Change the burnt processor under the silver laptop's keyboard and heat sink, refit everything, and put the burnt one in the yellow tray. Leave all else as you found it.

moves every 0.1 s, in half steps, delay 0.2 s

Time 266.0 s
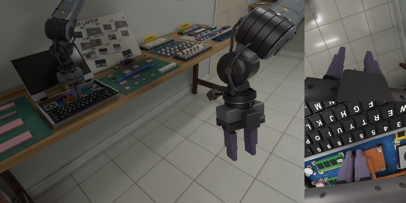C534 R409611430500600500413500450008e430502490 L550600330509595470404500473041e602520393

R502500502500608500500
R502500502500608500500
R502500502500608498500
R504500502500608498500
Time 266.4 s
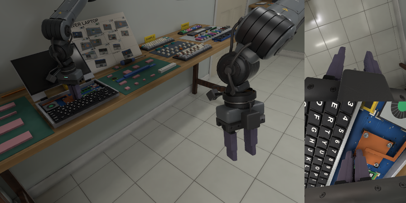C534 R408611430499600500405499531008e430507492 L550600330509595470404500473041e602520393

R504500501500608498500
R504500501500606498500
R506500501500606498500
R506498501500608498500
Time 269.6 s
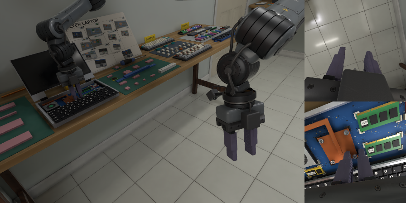C534 R409611431500600500573500569016e431518495 L550600330509595470404500473041e602521393

R500500500500396500500
R500500500500396500500e497478496
R500500500500396500500
R500498498500394500500
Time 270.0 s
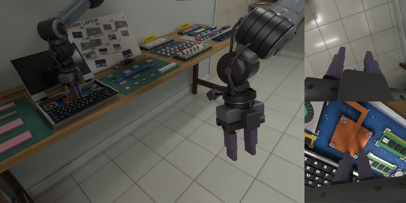C534 R409611431500600500501500600016e431515494 L550600330509595470404500473041e602521393

R500500500500394500500
R500500500500394498500
R500500500500396500500
R500500500500396500500
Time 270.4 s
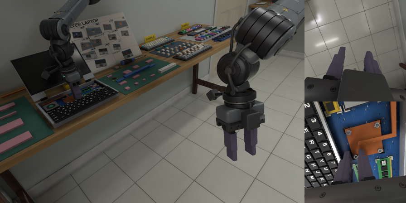C534 R409611431500600500428500569016e430510493 L550600330509595470404500473041e602520393

R500500500500396500500
R500498500500396500500
R500500500500394500500
R500500498500394500500
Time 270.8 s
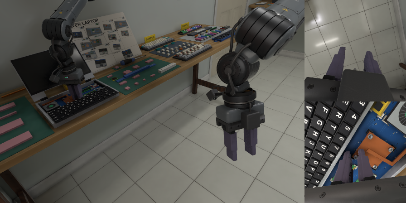C534 R409611430500600500400500496016e430507492 L550600330509595470404500473041e602520393

R500500500500396500500
R500500500500404498500e503474488
R500500500500440498500
R500498500500480500500
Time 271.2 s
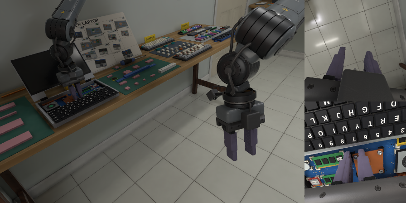C534 R409611430500600500434500425016e430502490 L550600330509595470404500473041e602520393

hold
R500500500500500500484
hold
hold
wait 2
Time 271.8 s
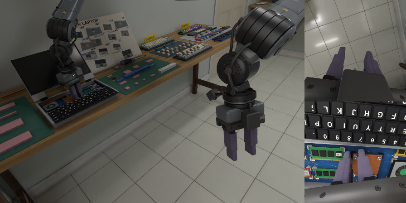C534 R409611431500600500448500414016e430499489 L550600330509595470404500473041e602521393

hold
hold
hold
R500500500500546500500
R500500500500590500500
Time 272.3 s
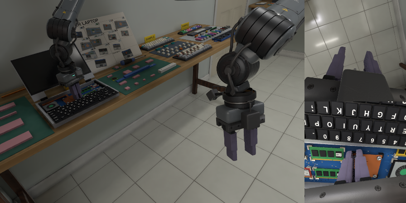C534 R409611430500600500448500414008e430500489 L550600330509595470404500473041e602521393

R500500500500604500500
R500500500500604500500
R500500500500604500500
R502500500500606500500
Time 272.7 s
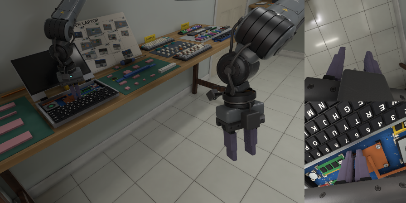C534 R408611430500600500407500463008e430503490 L550600330509595470404500473041e602521393

R502500500500606500500
R502500500500604500500
R502500500500604500500
R504500501500604498500
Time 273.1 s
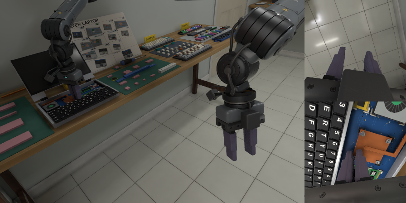C534 R408611430500600500409500542008e430508492 L550600330509595470404500473041e602521393

R504500501498604498500
R504500501498604500500
R504500501500604500500
R504500499500606498500
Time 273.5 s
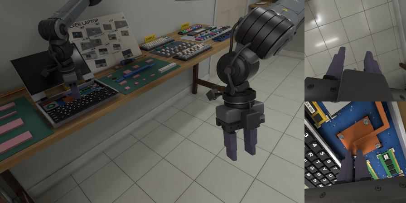C534 R408611431500600500468500595008e430512494 L550600330509595470404500473041e602521393

R504500499500604498500
R504500499500604498500
R504500497500604500500
R504500497498604500500e502508502
